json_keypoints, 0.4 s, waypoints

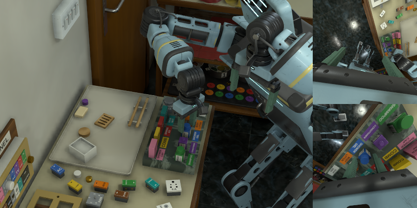R 381 -139 79, 0 0 -100, 97 23 0, 46. L 399 159 434, 0 -1 -100, 22 -98 1, 110. Base. Camera 1148 894 1255, -40 -65 -64, -86 50 3
{"right": {"points": [380.5, -139.4, 199.1, 349.0, -146.8, 79.0, 413.1, -131.7, 79.3]}, "left": {"points": [398.6, 160.0, 553.7, 412.9, 95.9, 434.1, 385.0, 222.8, 433.4]}, "base": [0.0, 0.0, 0.000]}

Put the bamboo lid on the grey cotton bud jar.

{"right": {"points": [381.2, -140.0, 207.1, 345.1, -148.4, 86.9, 418.5, -131.2, 87.4]}, "left": {"points": [398.5, 159.9, 553.8, 412.9, 95.8, 434.2, 384.9, 222.8, 433.4]}}
